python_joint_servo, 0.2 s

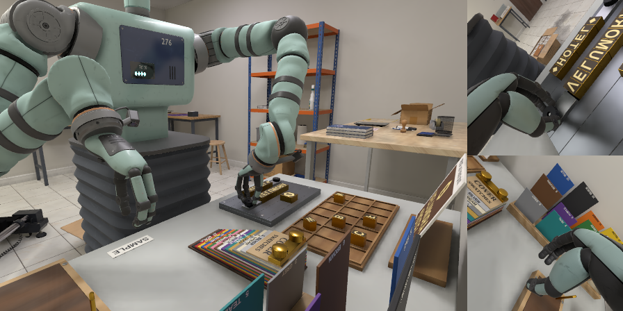R joints 5 34 -10 135 56 -112 68, 381 -250 143, 0 0 -100, 100 0 0, 33, tips 12 16 104, 18 62 105, 4 62 105. L joints 97 19 -131 86 -54 67 18, 323 98 38, 0 1 -100, 98 -18 0, 15, tips 14 -26 104, 21 -52 104, 5 -55 105. Torso joints 317. Base. Camera 714 -420 303, -64 74 -22, 76 65 0
right.servo_j([0.094, 0.597, -0.182, 2.358, 0.973, -1.946, 1.186])
right.gripper.move(0.033)
right.move_thumb(0.012, 0.016, 0.104)
right.move_index(0.018, 0.062, 0.105)
right.move_middle(0.004, 0.062, 0.105)
left.servo_j([1.695, 0.329, -2.293, 1.503, -0.934, 1.172, 0.312])
left.gripper.move(0.015)
left.move_thumb(0.014, -0.026, 0.104)
left.move_index(0.021, -0.052, 0.104)
left.move_middle(0.005, -0.055, 0.105)
torso.move(0.317)
base.move(0.000, 0.000, 0.000)

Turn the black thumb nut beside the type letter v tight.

right.servo_j([0.093, 0.597, -0.182, 2.358, 0.973, -1.946, 1.185])
right.gripper.move(0.034)
left.servo_j([1.696, 0.344, -2.286, 1.519, -0.918, 1.145, 0.351])
left.gripper.move(0.003)
left.move_thumb(0.014, -0.025, 0.104)
left.move_index(0.021, -0.053, 0.105)
left.move_middle(0.005, -0.056, 0.105)
